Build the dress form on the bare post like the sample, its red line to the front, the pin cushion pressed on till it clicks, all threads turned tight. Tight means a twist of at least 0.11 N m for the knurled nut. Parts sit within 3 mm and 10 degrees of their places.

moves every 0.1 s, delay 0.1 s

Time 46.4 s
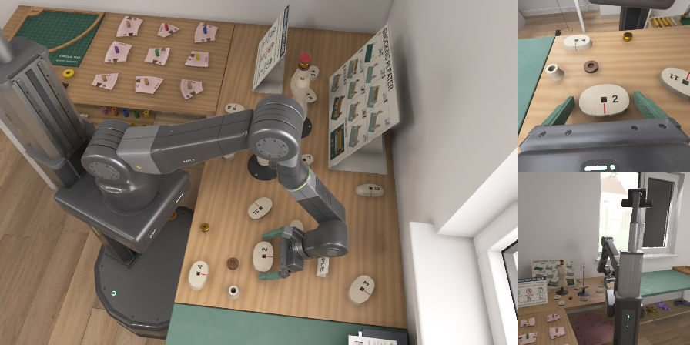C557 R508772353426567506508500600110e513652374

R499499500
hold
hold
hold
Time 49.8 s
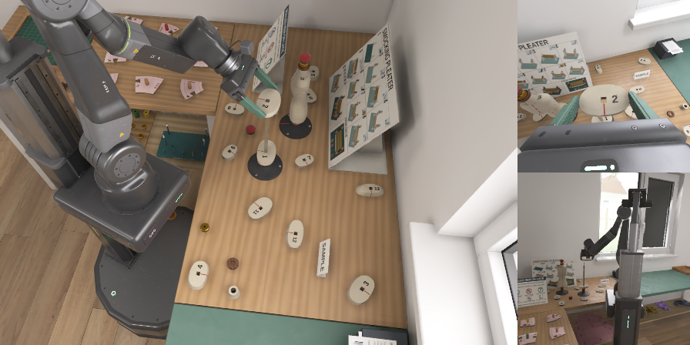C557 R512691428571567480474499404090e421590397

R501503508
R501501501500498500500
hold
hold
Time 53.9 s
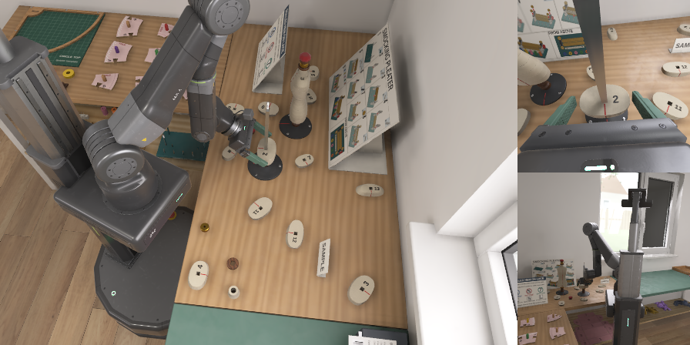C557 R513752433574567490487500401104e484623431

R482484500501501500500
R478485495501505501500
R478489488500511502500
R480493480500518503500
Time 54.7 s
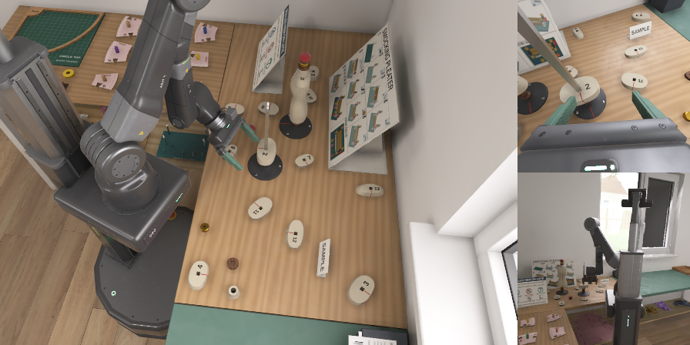C557 R498745422561572467452500412104e466612436

R490498470505533506505
R494497472506533505500
R497496474507533505500
R501495477508534504500
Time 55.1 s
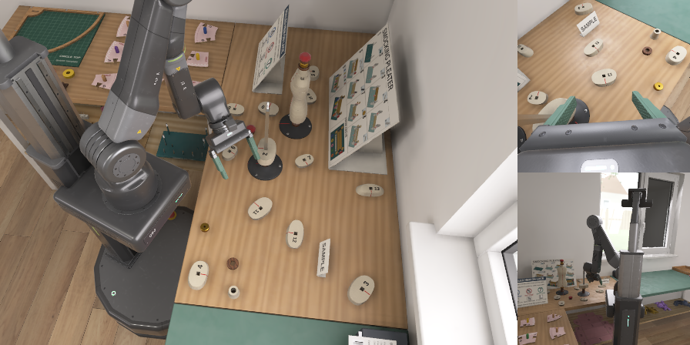C557 R494744409534579449416501445104e461608433

R504494479509534503500
R507493481509534502500
R510492482510533501500
R514492484510533499500
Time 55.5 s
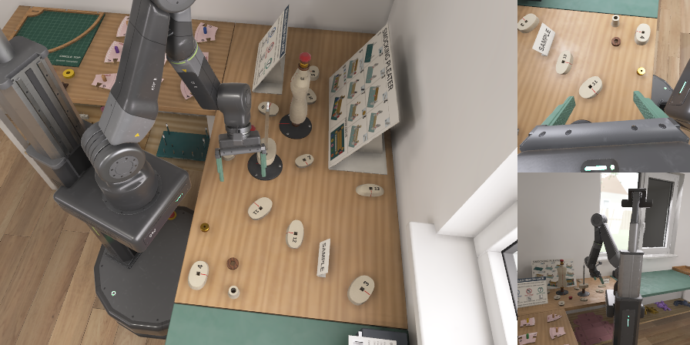C557 R495742400504587451400500493109e462605423

R516491485510533498500
R519491486510533497500
R521492486510533495500
R523492487509532493500
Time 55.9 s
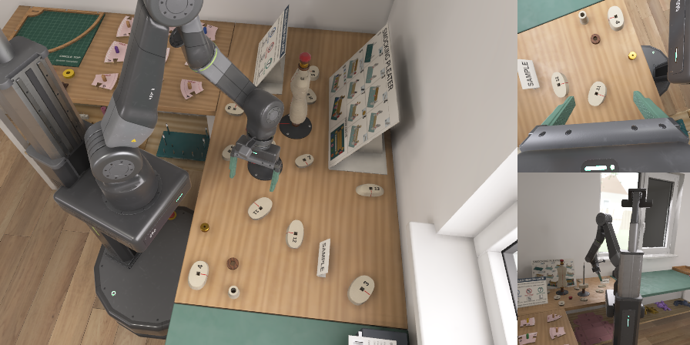C557 R502738394485594469410500543109e465603411

R525492487509532492500
R528493487508532491500
R530495487507533491500
R532496486505532490500
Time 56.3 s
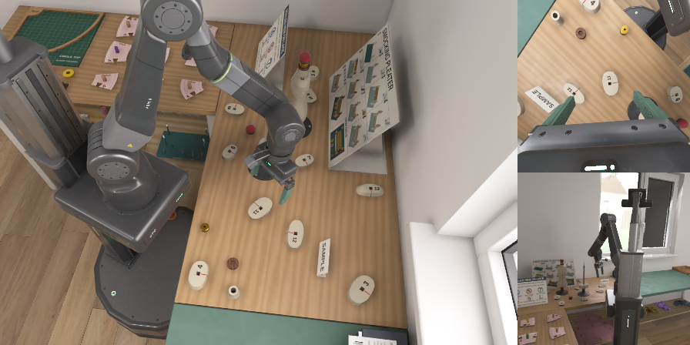C557 R514735388487599490441500581109e467603401

R534498485504532488500
R536499484503532487500
R538501482502532486500
R540503480500531486500
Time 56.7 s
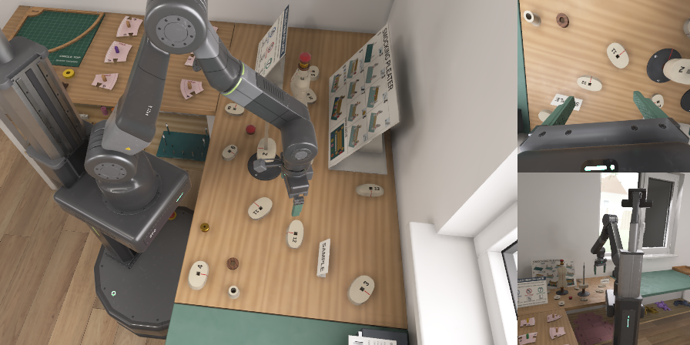C557 R529734382502600500487500599109e470604395

R541506477498531486500
R542508474496530485500
R541511471495527485500
R537513469493523487500
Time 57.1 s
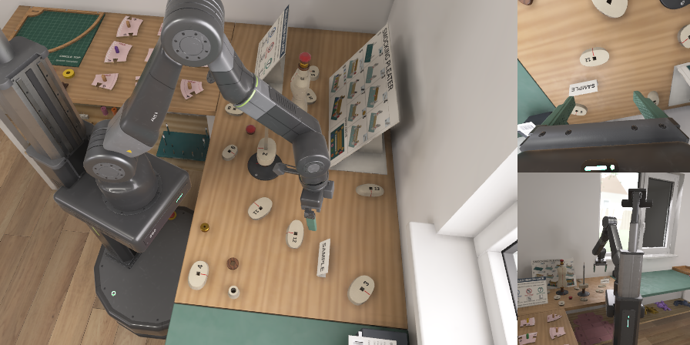C557 R547737371521597492534500594109e478609392

R533513468492519488500
R528513469493514489500
R523514470493509490500
R518514471493506491500
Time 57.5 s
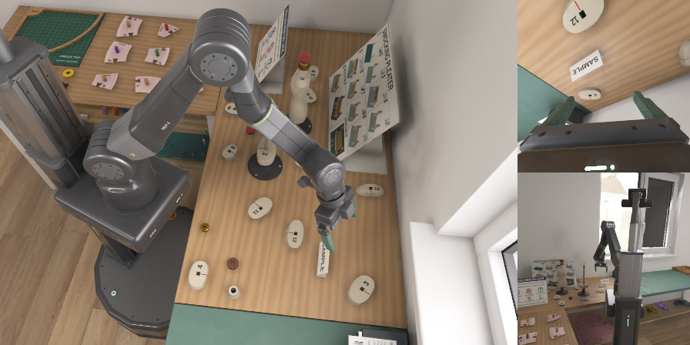C557 R562743357533591475561500580109e489617388

R514513474494504493500
R513513475495502494500
R512514475495500494500
R511517474495500494500
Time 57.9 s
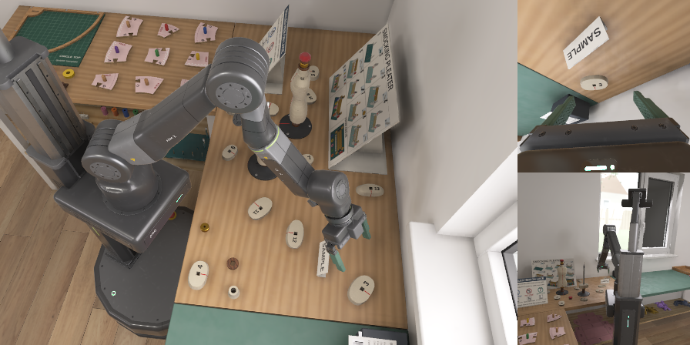C557 R570749345540584464566500575109e496625379

R510520474495499494500
R509523477496498495500
R508525480498498496500
R506525487499499497500
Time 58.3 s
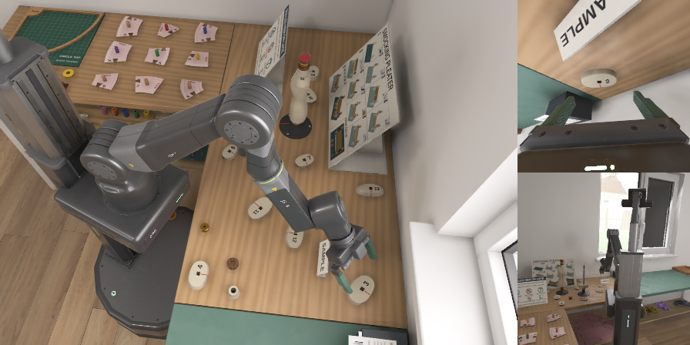C557 R574758334547578459566501575109e500635366

R504522493
R502512498
hold
hold
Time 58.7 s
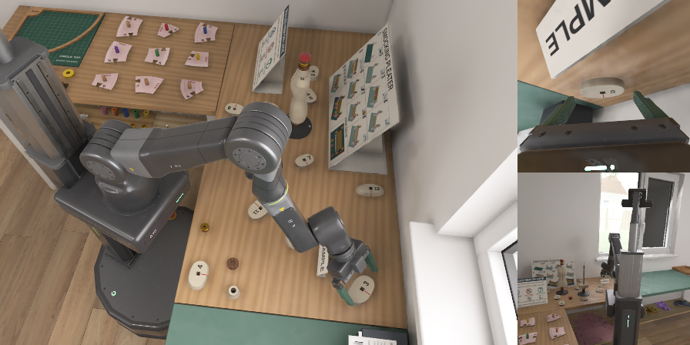C557 R576767330549577458565500576109e504643360

hold
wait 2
R499498501
hold
hold
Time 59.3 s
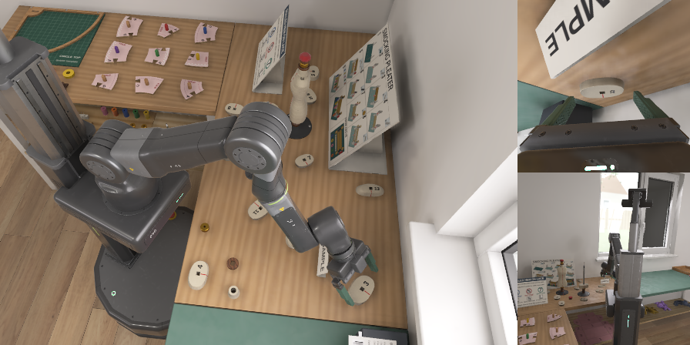C557 R576767330549577458565500576109e504643360

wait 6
R500506499
R500512497
R500512497
R500507498
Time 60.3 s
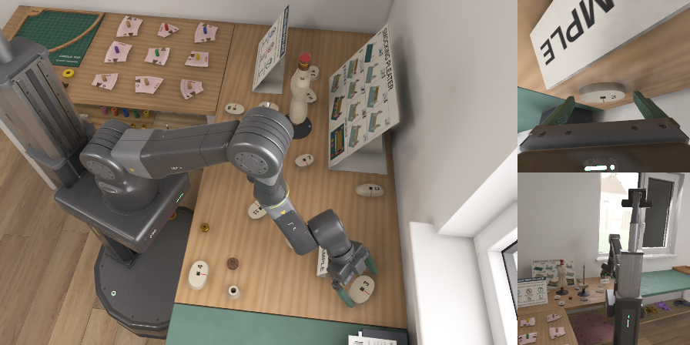C557 R577771330549577458565500576109e505645359

R499503500500499500500
hold
R500499500
R500499500500500500467
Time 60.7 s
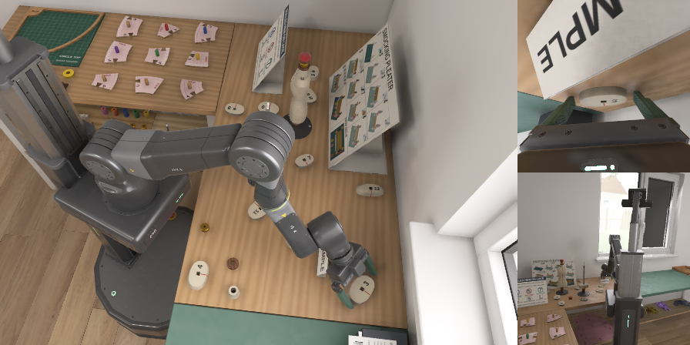C557 R577772329549577459565500576109e505646358

hold
R499499500
hold
hold
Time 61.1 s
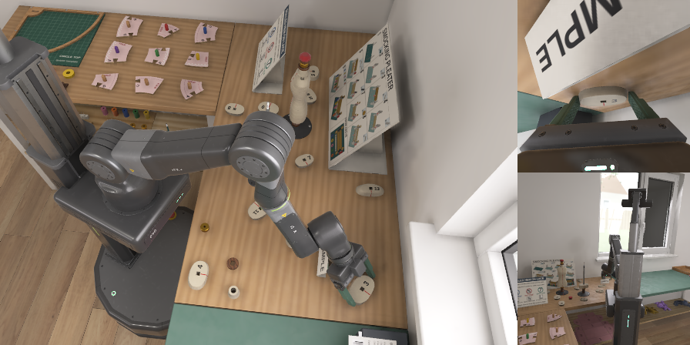C557 R577772329549577459564500576087e505647359

hold
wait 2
R499485501
R498470504
R494457514500501501500
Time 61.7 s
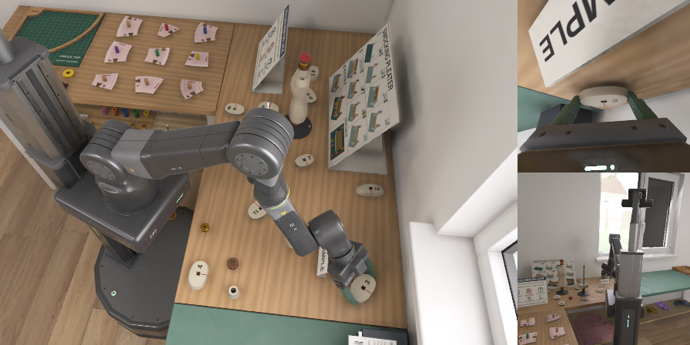C557 R577768330549577459564500576087e505645359

R491451523501501502500
R488447531502499502500
R487446535502497502500
R485447537501495502500
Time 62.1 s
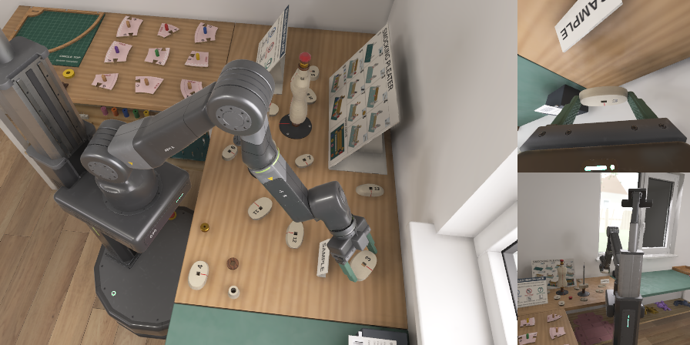C557 R573746340548579461564499577087e496628371

R484449539501493503500
R483451541501489503500
R481453543501485502500
R481459540501482502500
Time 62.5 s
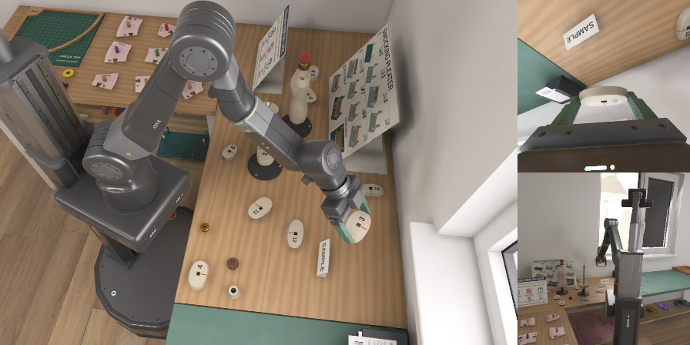C557 R567724358550581469552500585087e480611386

R482467536501480502500
R484475530501479501500
R486480525500480501500
R488485522500480500500
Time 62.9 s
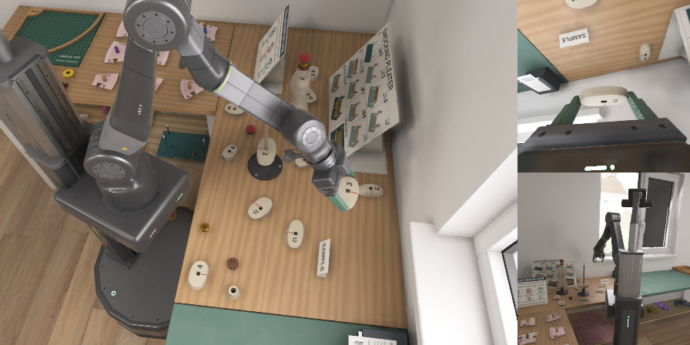C557 R560711373555582486525500597087e463600393

R488488520500480500500
R487489518500480500500
R487489518500480500500
R487490519500478500500
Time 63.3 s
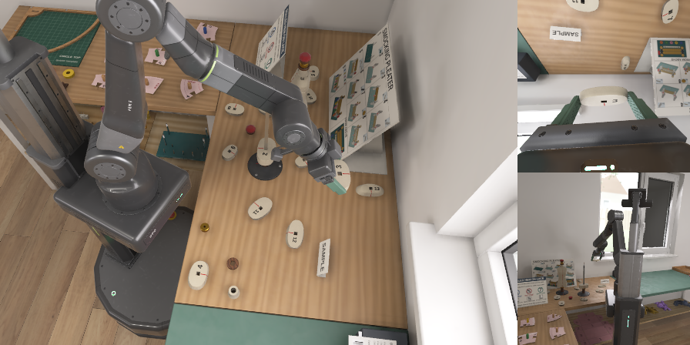C557 R555705382557582503495500600087e454596394

R486491520500476500500
R484491521501472500500
R482491522501469499500
R481491523501466499500
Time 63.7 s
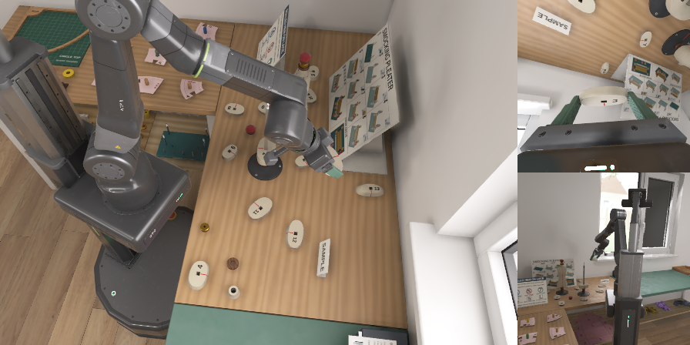C557 R548702391552582524458500591087e448594392

R479491523501465499500
R479491523502464499500
R479491522502464499500
R479490522502464499500
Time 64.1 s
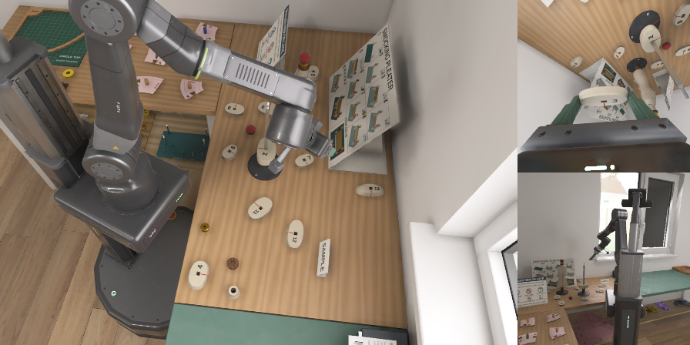C557 R540697401535580549418500557087e446594390

R479489521503464499500
R480488521503464500500
R480488520503464500500
R480489520502465501500
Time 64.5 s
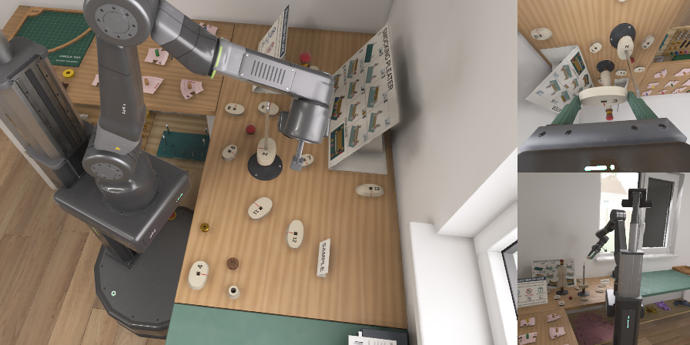C557 R532692411504577563400500507087e451595390

R480491520502465501500
R481494520502464501500
R481497519501464501500
R481499518500465500500
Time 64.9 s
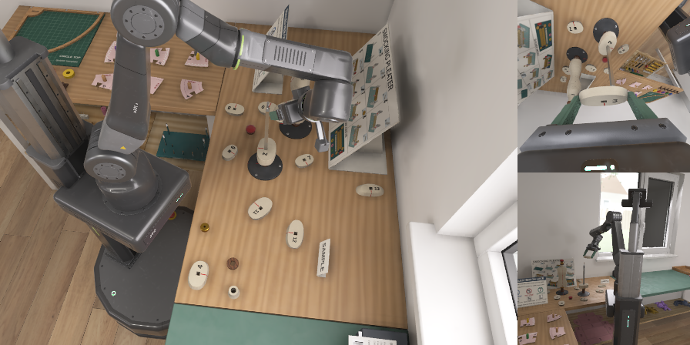C557 R524689420470575558411500454087e459598394

R481502517500465500500
R482504517500465500500
R483505516500466499500
R484506514500468499500
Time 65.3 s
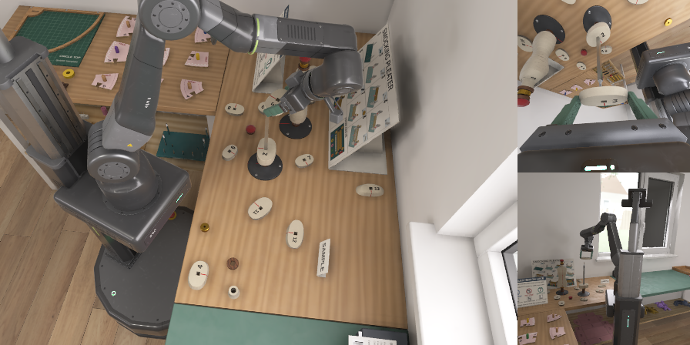C557 R516690428444576534448500415087e465602402

R486506512500472499500
R490505509500479499500
R493502506500485499500
R495501502500492500500
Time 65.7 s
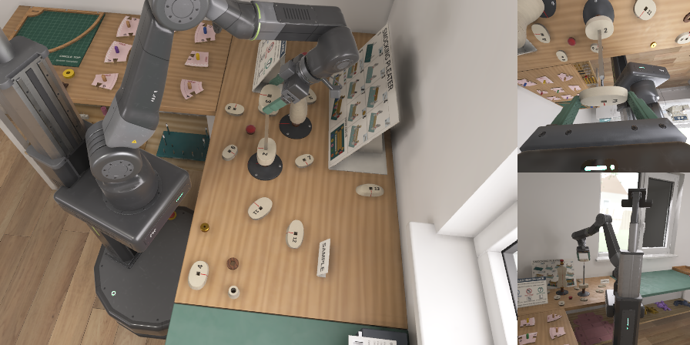C557 R511693433437577511483500401087e467604411

hold
hold
hold
hold
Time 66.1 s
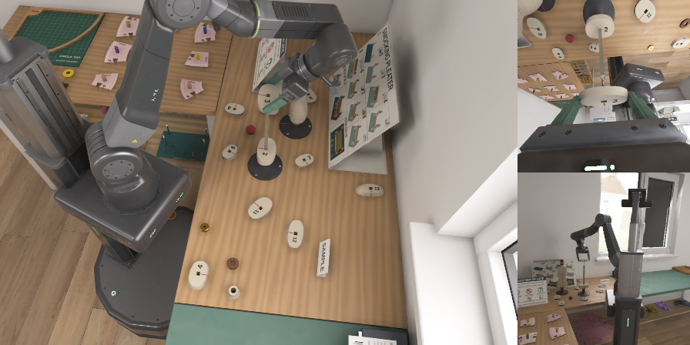C557 R511693433436576508488500401087e467605412

hold
R499502500
R499506500
R499509499
R499511499
R499514499
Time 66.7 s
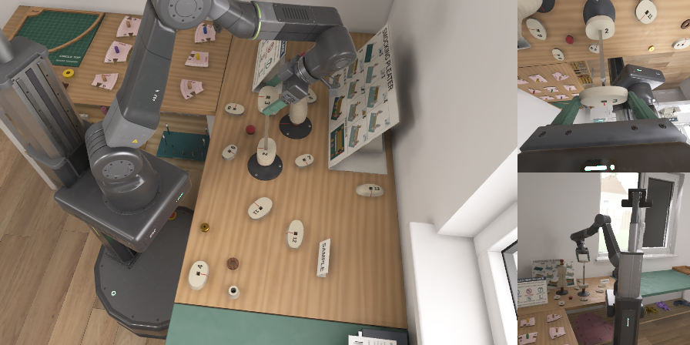C557 R511696433436576508488500401087e468605413

R499515500
R499515500
R499517499
R499524499
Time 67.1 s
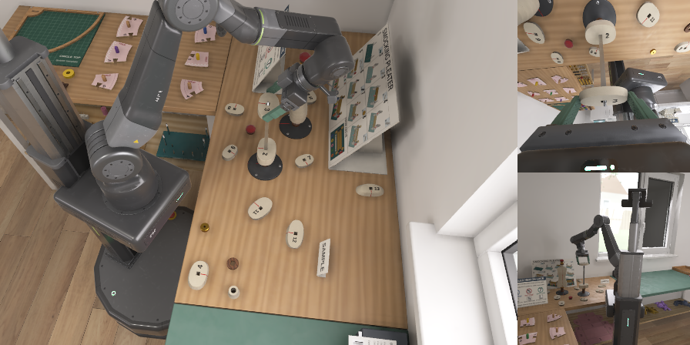C557 R511702433436576508487500401087e471607414

R499534500500500499500
R499543500
R499549500
R499552500
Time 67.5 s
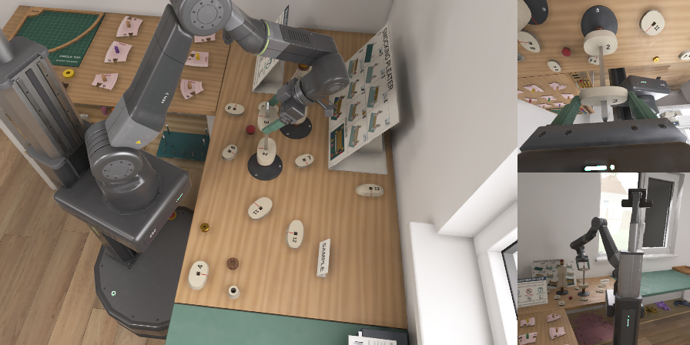C557 R511717433436576508488500401087e478612417

R499552500
R499546500
R499539500
R499528500
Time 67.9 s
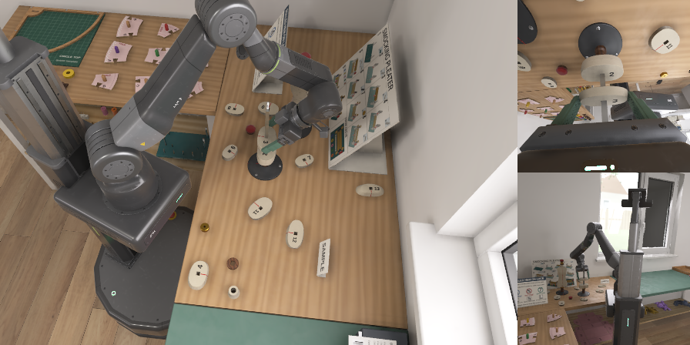C557 R511739433436576508488500401087e489623421

R499518500
R499508500
hold
hold
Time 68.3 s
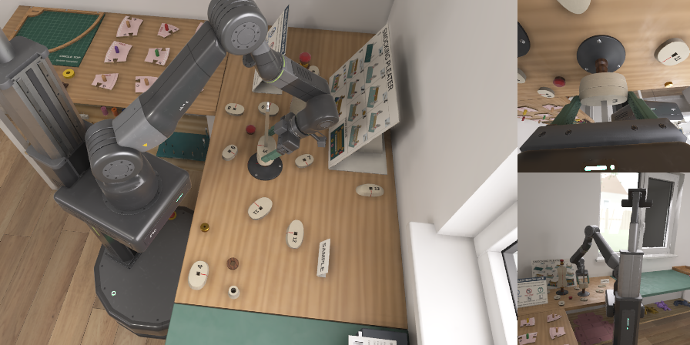C557 R511748433436577508488500401087e493628423

R498499500500500500514
hold
hold
hold
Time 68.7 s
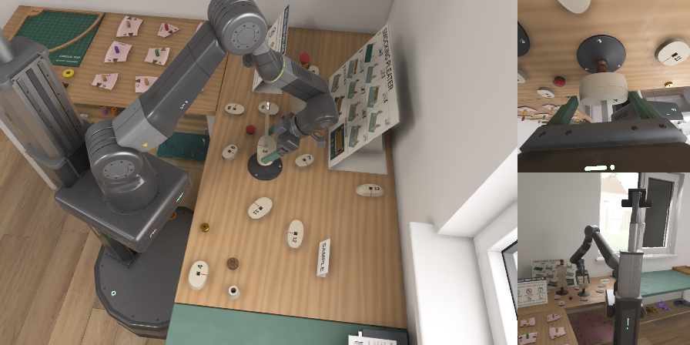C557 R511748433436577508488500401101e493628423

R503495499
R511486498
R512483496500503499500
R507488494500509497500
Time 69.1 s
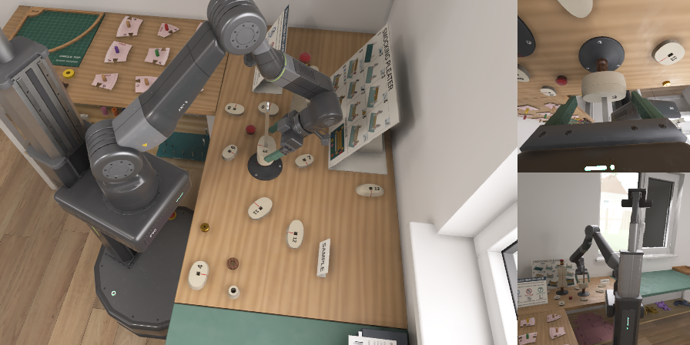C557 R514745433436577508487500401101e493627422

R502494492499516494500
R498497488497522491500
R496498484496526489500
R495499481494529489500
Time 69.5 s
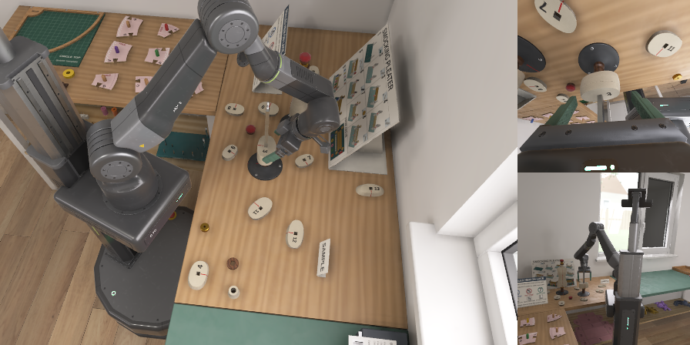C557 R515742428449583521461500408101e489621415

R494501478493531489500
R494502475491531490500
R493502472490531491500
R491503469489531491500
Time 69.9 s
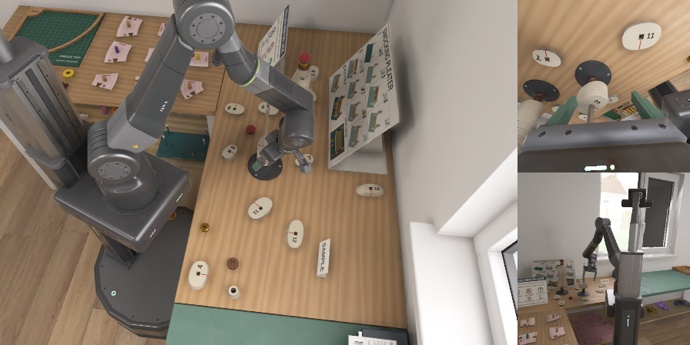C557 R513743418475592529423499436101e479611406

R489504466488530493500
R489504463487530495500
R488505460486531496500
R486506458485531497500
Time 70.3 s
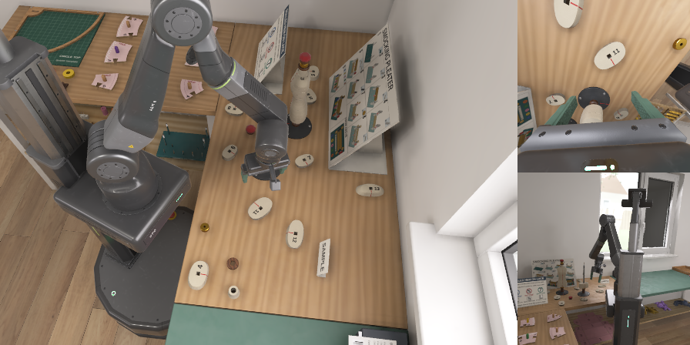C557 R508745403495598518403500478101e471605402

R484507458485529499500
R484507459486528501500
R482507460486529503500
R481507460486530505500
